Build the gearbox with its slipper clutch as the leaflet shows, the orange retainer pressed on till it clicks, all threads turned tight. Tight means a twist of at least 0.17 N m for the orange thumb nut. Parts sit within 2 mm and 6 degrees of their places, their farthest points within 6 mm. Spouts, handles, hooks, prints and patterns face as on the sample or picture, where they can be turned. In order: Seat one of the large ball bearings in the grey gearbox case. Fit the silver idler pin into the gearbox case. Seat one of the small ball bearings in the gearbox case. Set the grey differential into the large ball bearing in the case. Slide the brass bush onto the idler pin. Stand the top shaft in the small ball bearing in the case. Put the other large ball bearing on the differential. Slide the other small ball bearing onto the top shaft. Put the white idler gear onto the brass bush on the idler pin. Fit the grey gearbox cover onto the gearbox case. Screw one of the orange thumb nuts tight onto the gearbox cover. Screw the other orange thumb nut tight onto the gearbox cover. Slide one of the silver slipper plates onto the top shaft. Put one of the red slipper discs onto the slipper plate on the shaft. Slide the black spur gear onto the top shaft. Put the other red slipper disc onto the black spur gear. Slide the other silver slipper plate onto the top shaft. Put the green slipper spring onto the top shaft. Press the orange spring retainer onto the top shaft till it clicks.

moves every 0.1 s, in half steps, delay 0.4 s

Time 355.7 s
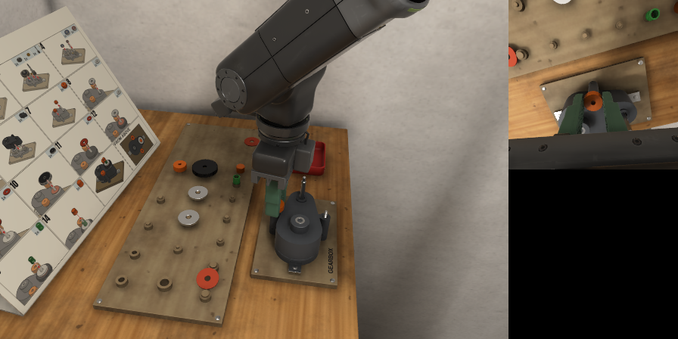C537 R511611373500600500543500590024e542480324

R504498498500608500500
R502498498500608500500
R502498498500608500500
R502498498500608500500
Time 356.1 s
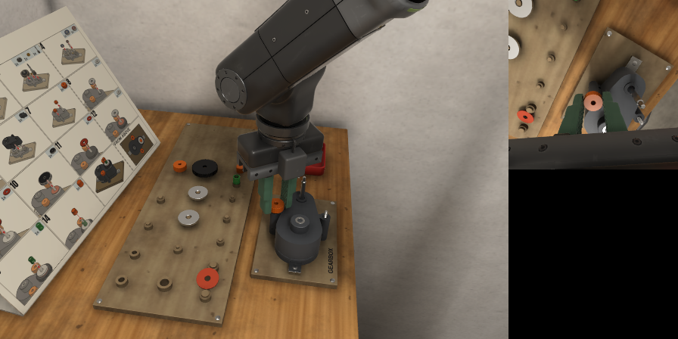C537 R511611373500600500595500531024e542480324

R502498498500608500500
R502498498500608500500
R502498498500608500500
R502498498500610500500
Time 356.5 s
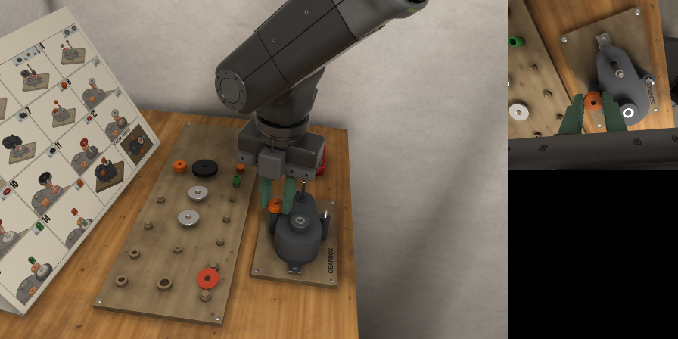C537 R511611373500600500588500452024e542480324

R502498498500606500500
R502498500500590500500
R502498500500570500510
R502498500500540500508
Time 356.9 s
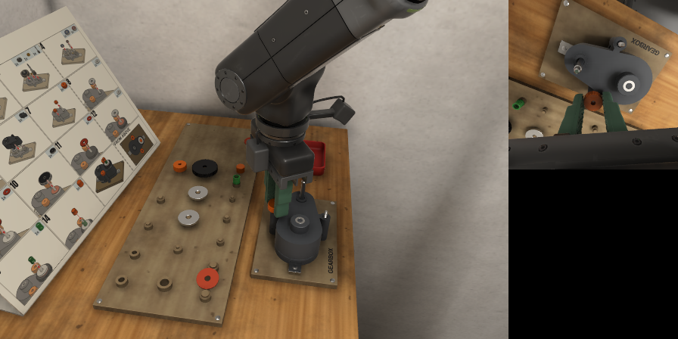C537 R512611373500600500516500401024e542480324

hold
hold
hold
hold
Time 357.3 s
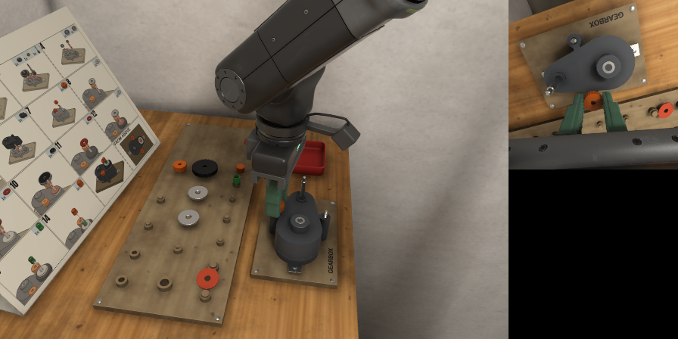C537 R511611373500600500460500408024e542480324

R500498498500496500500
R500498498500472500500
R502498498502446500500
R502500498500420500500
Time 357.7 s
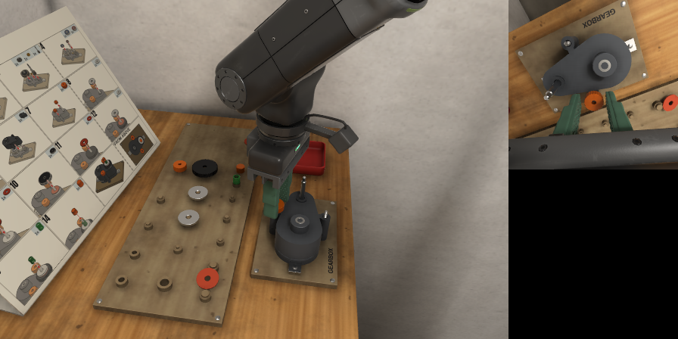C537 R512611373500600500455500411032e542480324

R502500498500400500500
R502498500500394502500
R502498498500392502500
R502498498500392500500
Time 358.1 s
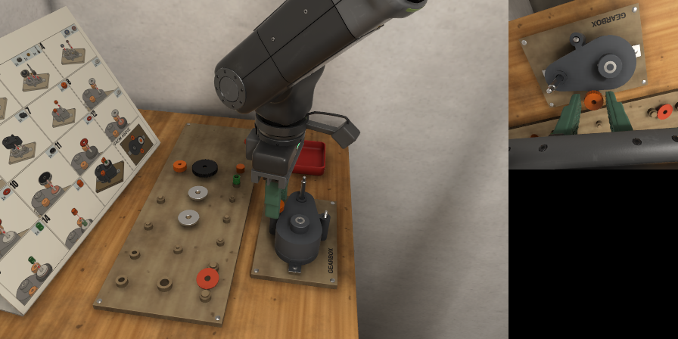C537 R511611373501600500474500403032e542480324

R502500498500392500500
R502498498500392500500
R502498498500392500500
R500498498500392500500
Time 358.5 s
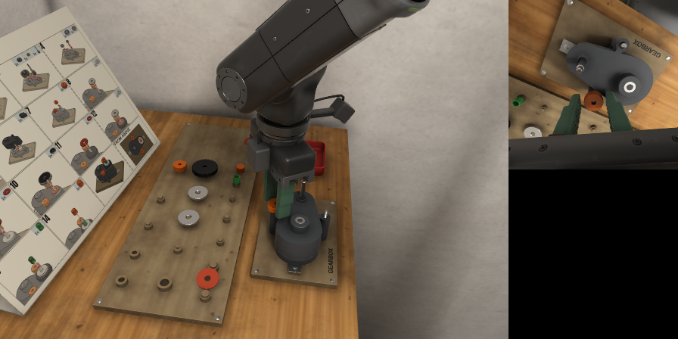C537 R512611373500600500557500418032e542480324

R500500500500392500500
R502500500500392500500
R502498498500392500500
R502498498500392500500
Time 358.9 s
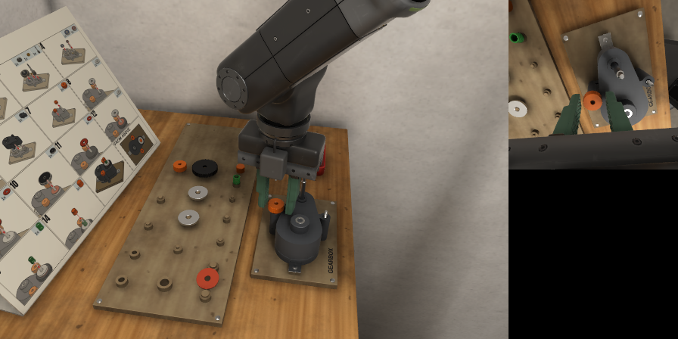C537 R512611373500600500597500475032e542480324

R502498498500392500500
R502500500500392500500
R502498500502392500500
R502498498502392500500
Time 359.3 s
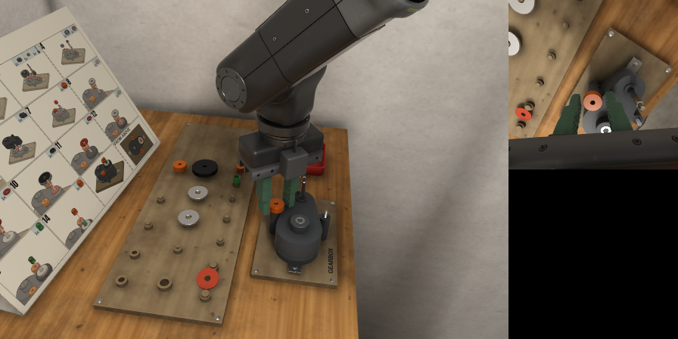C537 R511611373500600500579500561032e542480324

R502498498500392500500
R502500498500392500500
R500500498500392500500
R500498498500392500500
